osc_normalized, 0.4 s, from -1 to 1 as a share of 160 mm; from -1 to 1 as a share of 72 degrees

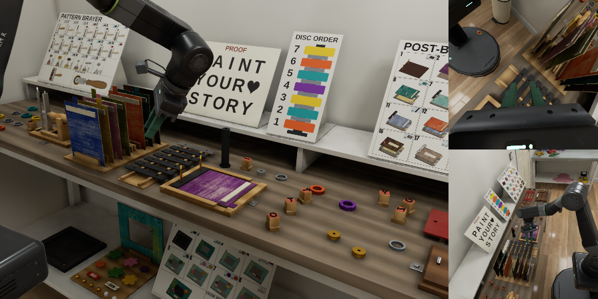R 513 -111 134, -7 52 -85, 73 61 31, 27. Base. Camera -243 -716 462, 82 43 -37, 47 -88 2

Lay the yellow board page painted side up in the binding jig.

[-0.045, 0.273, 0.076, 0.204, 0.111, -0.278, 0.51, 0.000, 0.000, 0.000]
